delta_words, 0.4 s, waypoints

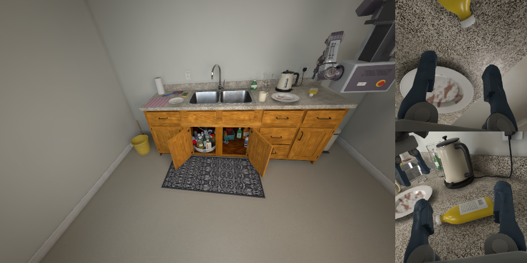R 1416 438 1375, -66 0 75, 75 0 66, 72. L 1187 457 1430, 0 100 0, 9 0 -100, 54. Base. Camera 1567, -5 58 81, 100 9 0

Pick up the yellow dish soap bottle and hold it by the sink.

R right 0 L left 3 down 54 near 25 ccw 37 B500500500
